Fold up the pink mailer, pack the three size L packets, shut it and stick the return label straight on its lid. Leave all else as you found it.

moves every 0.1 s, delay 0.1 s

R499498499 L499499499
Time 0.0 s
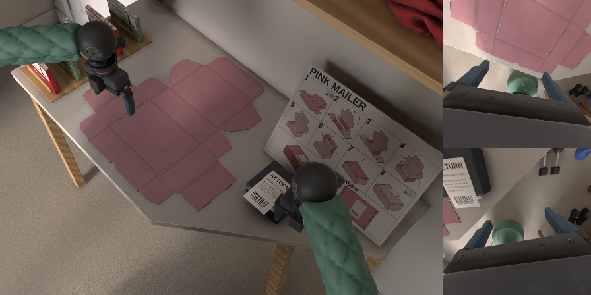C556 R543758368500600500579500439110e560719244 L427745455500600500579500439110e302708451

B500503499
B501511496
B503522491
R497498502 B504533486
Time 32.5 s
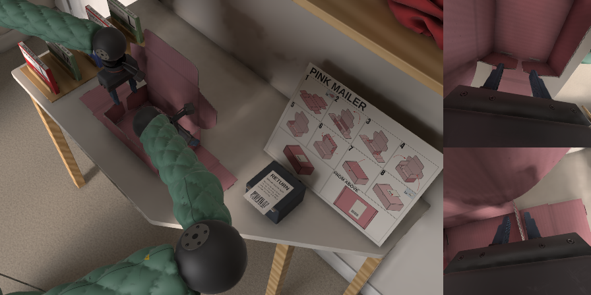C556 R475779450541583538569500427030e491681320 L425777487501600501428501431054e303715519

R499470464494500507500 L500506499e508505500
R513483458491500510500
R525495455488500513500 L500506499
R530508456487500514500e510517466
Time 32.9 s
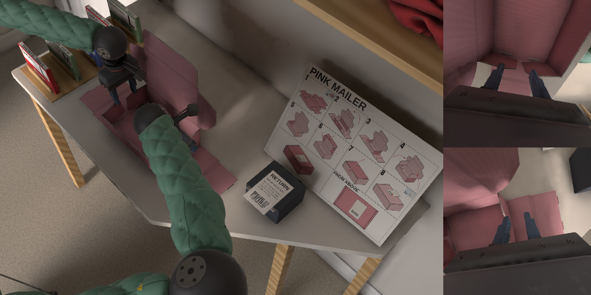C556 R479771433529592528569500428030e493679302 L425777487501600500428501431053e303715519

R530516458487500514500e510520474
R529521460487501514500e511524480
R529524461487501514500e511527484
R526522465488500512500e508522490
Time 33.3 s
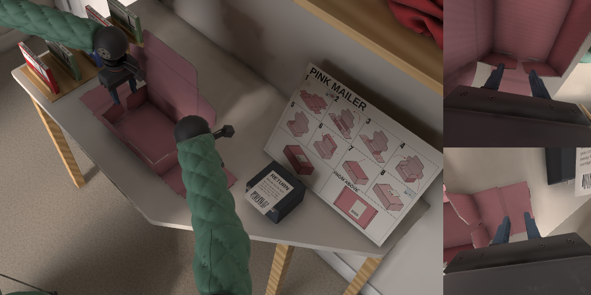C556 R492779416510599509568500427030e497687290 L425777487500600500428501431053e303715519

R521518471490500510500
R511509484495500506500
R504502494498500502500
R500498499
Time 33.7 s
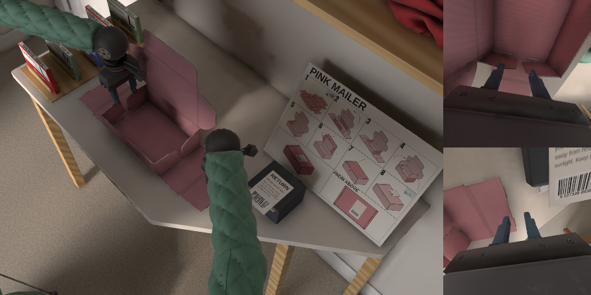C556 R498784408500600501569501427030e498692287 L425777486500600501428501431053e303715519

hold
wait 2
R499499500
R499499501
hold
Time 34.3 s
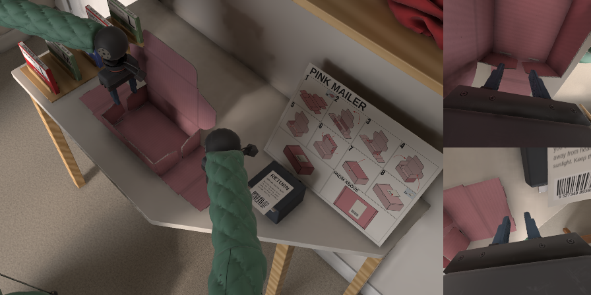C556 R498784408500600500569500427030e498692287 L425777486500600501428501431053e303715519

hold
hold
R500505500500499500470
R500512501
R501518501500499500500
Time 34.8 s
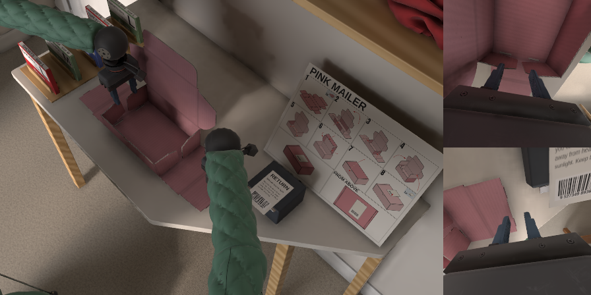C556 R498786409500600500569500428030e499694288 L425777486500600500428501431053e303715519

R502519502
R500519502500499499500e503508513
R498515502
R495507504
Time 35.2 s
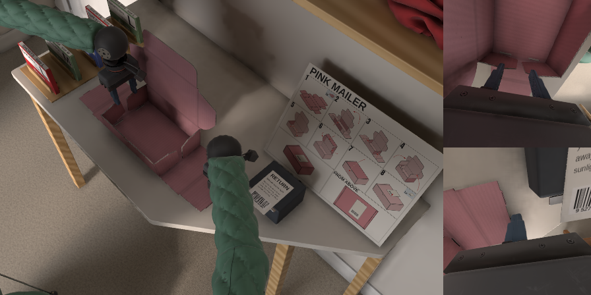C556 R499794410500600500570500428000e500696290 L425777486500600500428501431052e303715519

R493501506
R494498504
R497497502501500501500
R497490502505500505500
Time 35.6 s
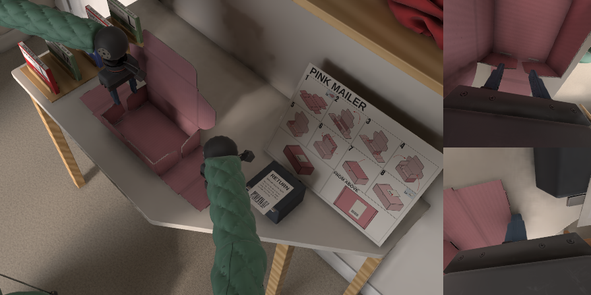C556 R497796411501600500570499429000e500696293 L426777486500600500428501431052e303715519

R496482503509499508500
R494478504512500511500
R492477507513500513500e503515481
R489477511513500513500
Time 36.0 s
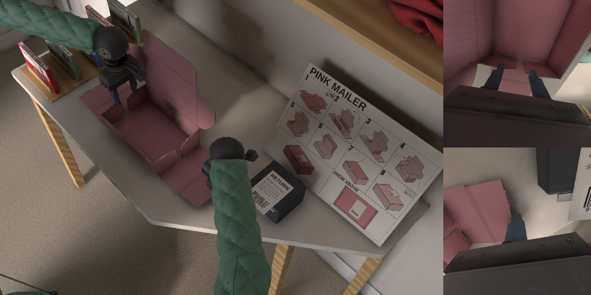C556 R496790412490599511569514429000e501700285 L426777486500600500428501431052e303715519

R485476515512500511500
R481479518509500508500
R478484521505500505500
R477491523501500502500e501495525
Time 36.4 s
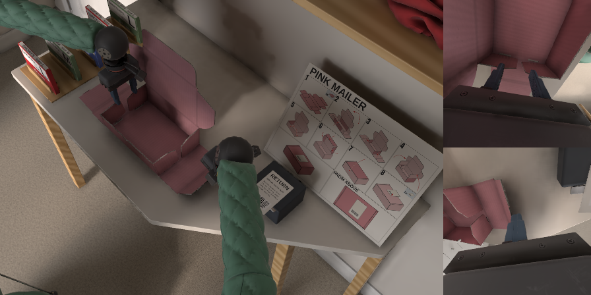C556 R490780419474593527565537434000e501704281 L426777486500600500428500431053e303715519

R478498522498500499500
R482504517497499497500
R489510510497499497500
R501515498500500499500
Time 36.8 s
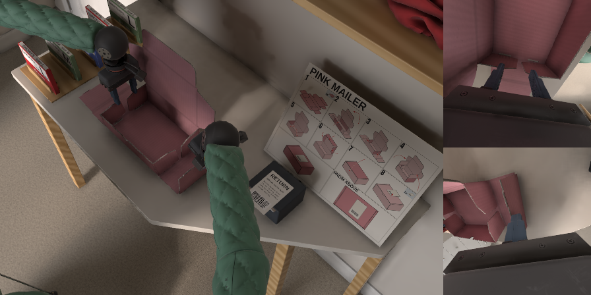C556 R482779426476594524566534433000e501700290 L426777486500600500428500431052e304716519

R511517488503500502500
R511520487507500507500
R505517494511500511500e507536480
R499505500513500513500e505533481
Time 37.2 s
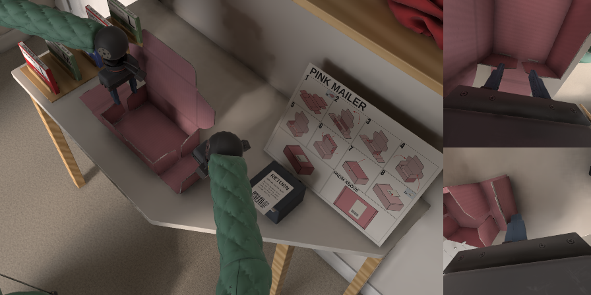C556 R486787423470591530564542436000e503710282 L426777487500600500427501431053e303715519

R494489505514500513500e503528484
R489480509514500513500
R487479511512500511500
R491485508507500507500
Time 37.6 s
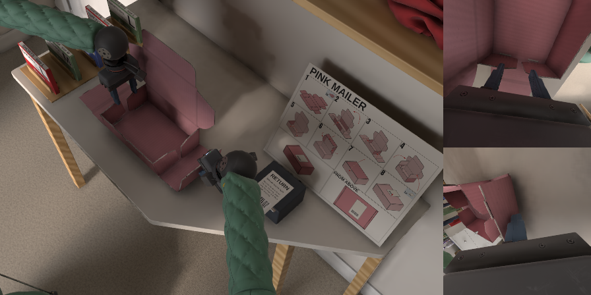C556 R484784425456578545555563445000e504718276 L426777487500600500427500431052e303716519

hold
R498498501
hold
R499499501500500500540
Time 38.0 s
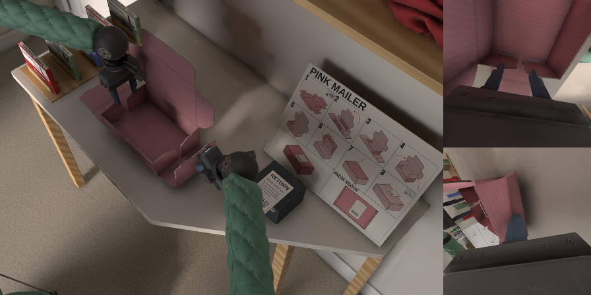C556 R482781427451572549551569449000e504721275 L426777487500600500428500431053e303716519

R499499500500500500540
R499499500500500500540
R498499500500500500540
hold
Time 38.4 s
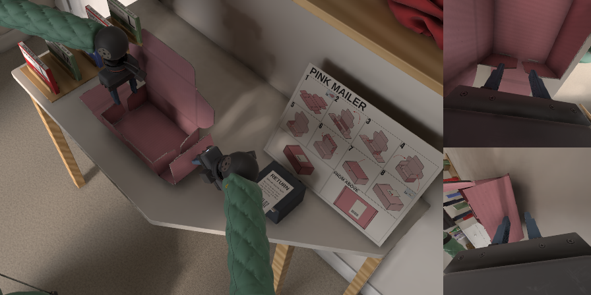C556 R482781427451572549551569449050e504721275 L426777486500600500428500431053e303716519

hold
R497498503501500501500
R484497515504500503500
R471496528506500506500e505512525
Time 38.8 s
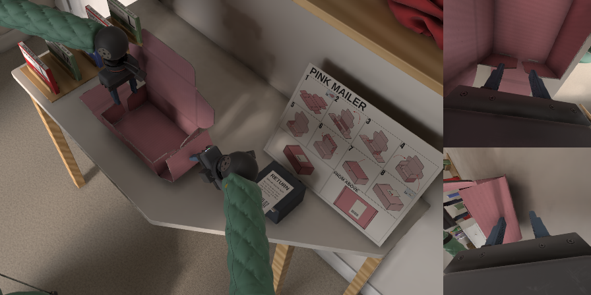C556 R479780429450570551549572450050e504722276 L426777486500600500428500431053e303716519

R468494531506500506500e504507529
R473493527504500504500e503505526
R478494520e502502524
R481493517499500499500
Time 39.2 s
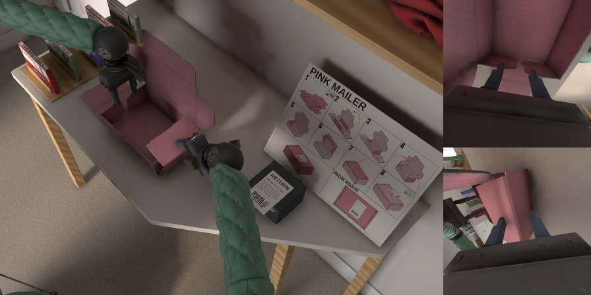C556 R469778440446563555544577455050e505724283 L426777486500600500428500431053e303716519

R486497512496500496500
R490500509494500493500
R494502506493502489500
R497502504493505486500
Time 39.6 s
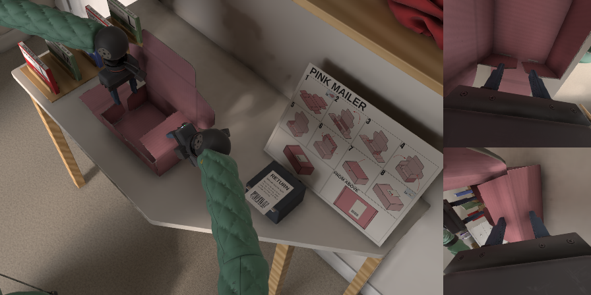C556 R464777445451570551549571450050e505717292 L426777486500600500428500431052e303715519

R499503503494506483500
R499504503494506482500e487453526
R499504503493505483500e484452530
R499505503493505483500e482456533
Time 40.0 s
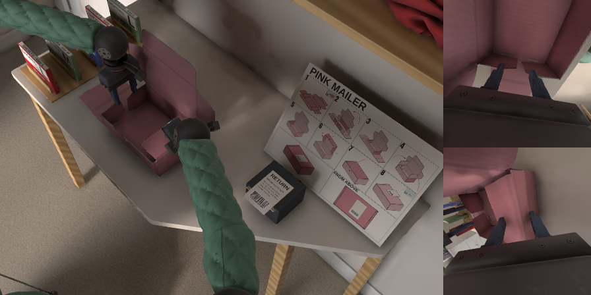C556 R464779446476585547561551439050e499693302 L426777486500600500428501431053e303715519

R499506503494504482500e480458535
R499507502494504481500e480464536
R500509502494503481500e486480534
R500510502494503482500e491492532
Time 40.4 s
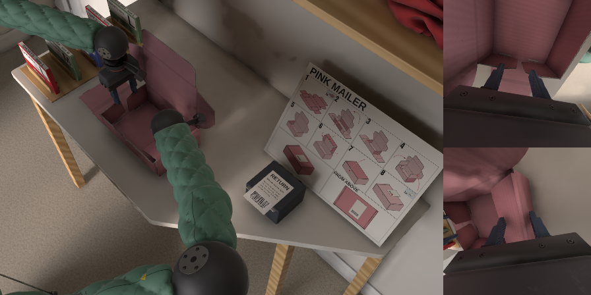C556 R464781447500591540567530432050e492679311 L426777487500600500428500431053e303715519

R501511501495502483500e494500529
R502509499496501484500e496504525
R503509499497501485500e496503524
R503507498497501487500
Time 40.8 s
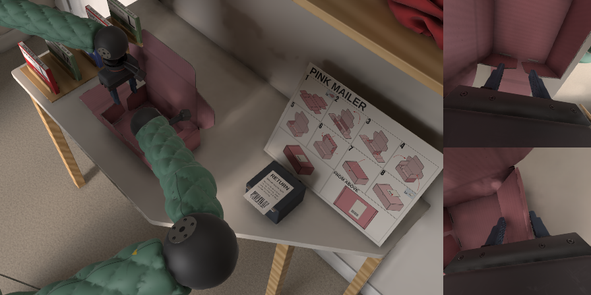C556 R465786447524591534570508429050e488676322 L425777487500600500428500431052e303716519

R501504498498500492500
hold
hold
hold
R505502493500500500469e510516494
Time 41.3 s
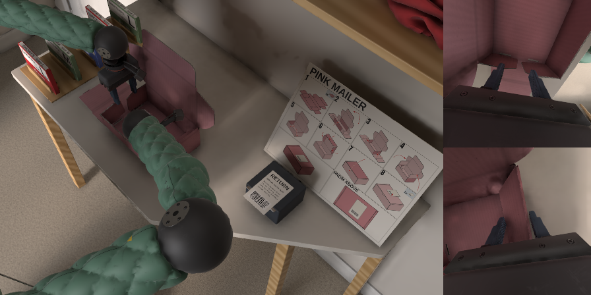C556 R465787447532589532570500429050e486674327 L425777487500600500427501431052e303715519

R510506489e517527487
R509507491e514524491
R505505495
R500507499
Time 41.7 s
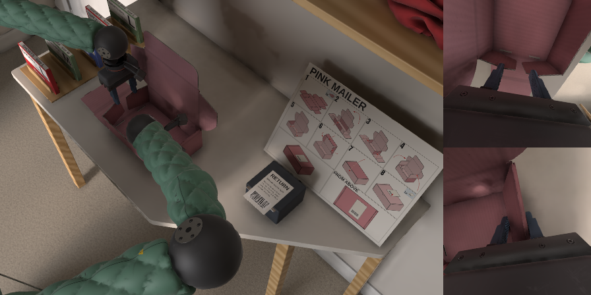C556 R468789444532589532570500429028e491681322 L425777487500600500428501431052e303715519

R499511500
R499514500
R499516500
R499516500
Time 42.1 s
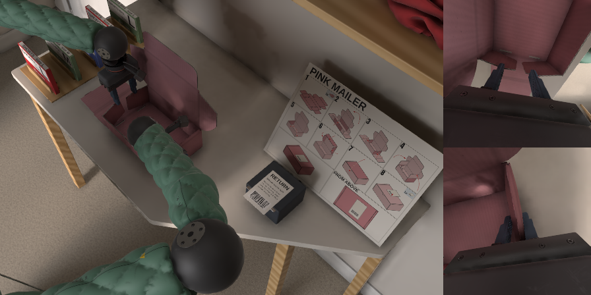C556 R468790444533589532570500429023e491682323 L425777487501600501428501431052e304716519

R498514501 L500505499
R498513501
hold
hold
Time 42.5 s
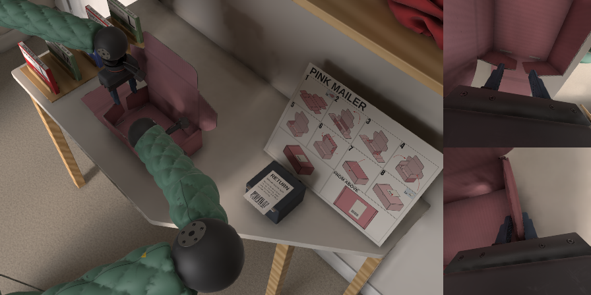C556 R468792444532589531570499429023e491683323 L425777487501600501428501431052e304716519

hold
R499511502501500500490
hold
hold
hold
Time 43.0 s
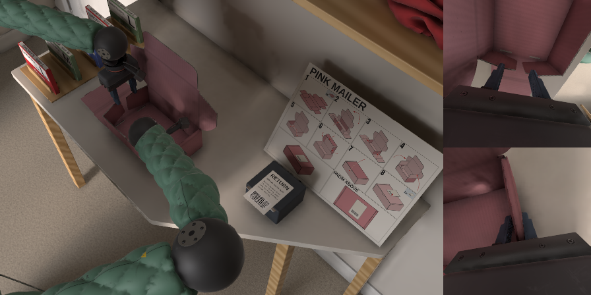C556 R468792443532590531570500428022e491683323 L425777487501600501428501431052e304716519

hold
hold
hold
R499510502502499498492
R499510502502500498492
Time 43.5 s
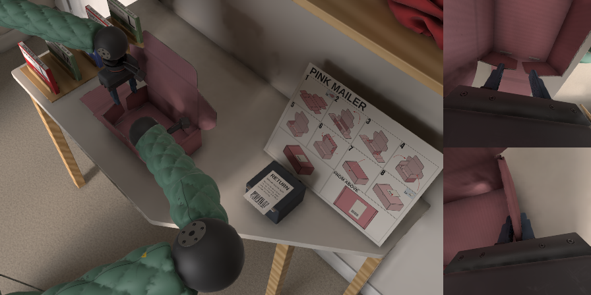C556 R468792443531590530570500428014e491683323 L425777487501600501428501431053e304716519

R498510503502500498493
hold
R497505504 L500504499
R497498504 L501501498499499501500
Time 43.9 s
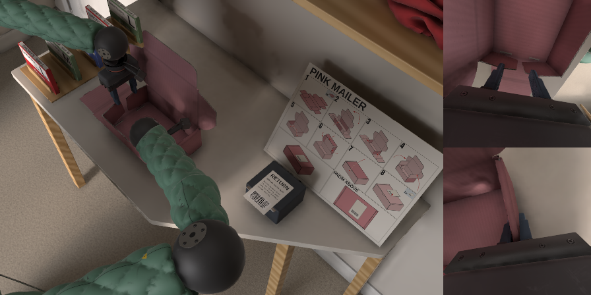C556 R469792443531590530570500428010e491683323 L426777487501600501428501431053e304716519

R498496503 L501494498
L499487498500499500500
R504496494 L495483501500492500500
R511497485e504502489 L489485506500483500500
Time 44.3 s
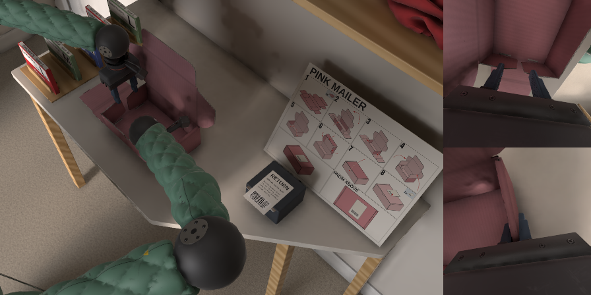C556 R468792445532590531570500429009e491682322 L426774487500600500430500429053e303714519

R517499480e506504482 L486491512500476500500e487497501
R518500480e510514478 L483494516500470500500e484498501
R513503486e513522483 L482499517500468500500e484502501
R505507494e511524494 L482505516500468500500e484505502
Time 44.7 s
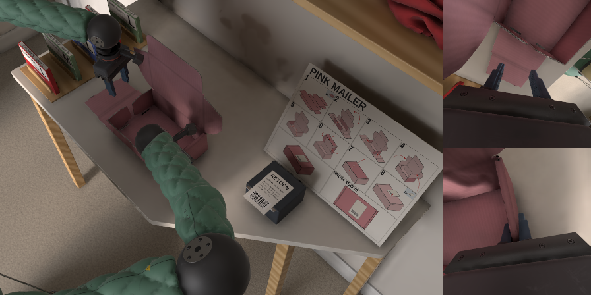C556 R474791438533589532570500429009e494684314 L420771492500600500456500410053e297712519

R501507498500500500500e507518502 L481509517500467500500e484507501
L481512516500468500500e485508501
R501506499 L481513516500468500500e485509501
L481513515500468500500e484509501
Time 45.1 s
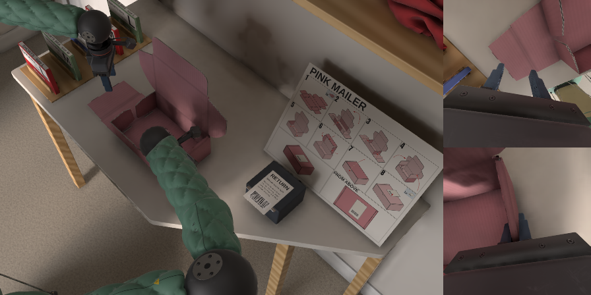C556 R476792436531590530570500428009e496688311 L411776500500600500509500400053e285715519

L482513515500468500500e487507500
L482514516500468500500
L483512514500471500500
L485510512500474500500
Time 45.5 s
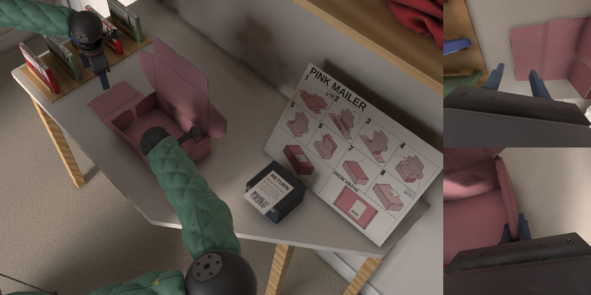C556 R476792436531590530570500428009e496689311 L403782507500600500554500416053e276718519

L491506507500483500500
L496502502
L499499500
hold
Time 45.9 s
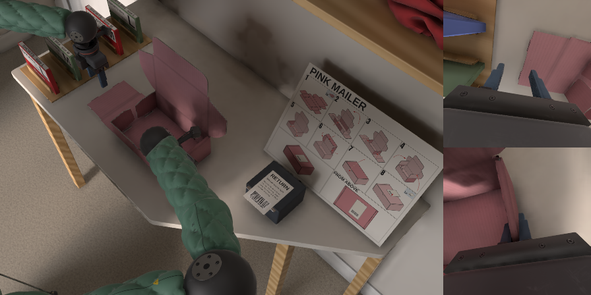C556 R476792436531590530570500428009e496689311 L400785510501600500570499429053e274719519

L500499499500500501460
L500501499500500501460
L501504499501500500460
L501507499501500500460
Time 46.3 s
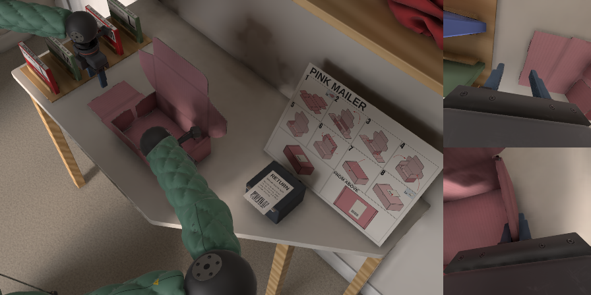C556 R476792436531590530570500428009e496689311 L400785510500600500570500429035e274720519

L501510499500500500476
L502513499e508502501
L502515499e508503501
L501514498
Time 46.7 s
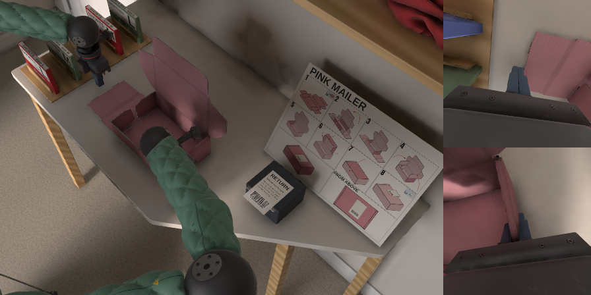C556 R476792436531590530570500428009e496689311 L400791510500600500570500429000e276721519

L501514497
L504509495
L506503493
L506499493
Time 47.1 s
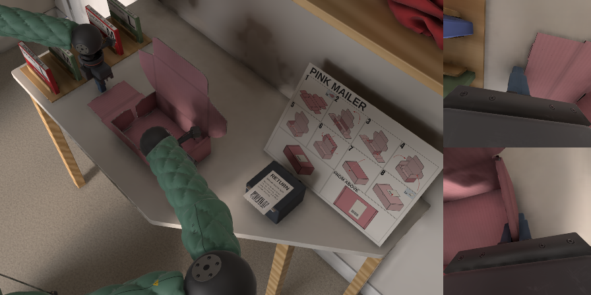C556 R476792436531590530570500428009e496689311 L402796509500600500570500429000e278722520

L503497496
L502491496497501497500
L502484496493501492500
L504479494489500489500
